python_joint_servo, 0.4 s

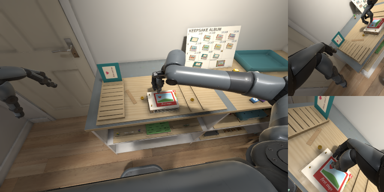R joints 53 70 -61 125 62 -68 56, 520 -143 110, -25 1 -97, 94 25 -24, 14, tips 16 32 123, 25 62 125, 6 62 124, -13 40 66. L joints 67 146 -64 136 -48 46 164, 372 294 307, 0 1 -100, -94 34 0, 96, tips 17 13 122, 29 -106 123, 6 -107 125, -18 -107 121. Torso joints 674. Base. Head -8 52. Camera 124 -11 572, 61 -9 -79, -14 -99 0
right.servo_j([0.934, 1.228, -1.066, 2.183, 1.089, -1.188, 0.977])
right.gripper.move(0.014)
right.move_thumb(0.016, 0.032, 0.123)
right.move_index(0.025, 0.062, 0.125)
right.move_middle(0.006, 0.062, 0.124)
right.move_ring(-0.013, 0.040, 0.066)
left.servo_j([1.168, 2.544, -1.117, 2.378, -0.843, 0.806, 2.858])
left.gripper.move(0.096)
left.move_thumb(0.017, 0.013, 0.122)
left.move_index(0.029, -0.106, 0.123)
left.move_middle(0.006, -0.107, 0.125)
left.move_ring(-0.018, -0.107, 0.121)
torso.move(0.674)
base.move(0.000, 0.000, 0.000)
head.move(-0.139, 0.906)

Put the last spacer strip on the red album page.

right.servo_j([0.951, 1.158, -1.060, 2.103, 1.245, -1.004, 0.422])
right.move_thumb(0.016, 0.031, 0.123)
right.move_index(0.024, 0.063, 0.125)
right.move_ring(-0.013, 0.040, 0.067)
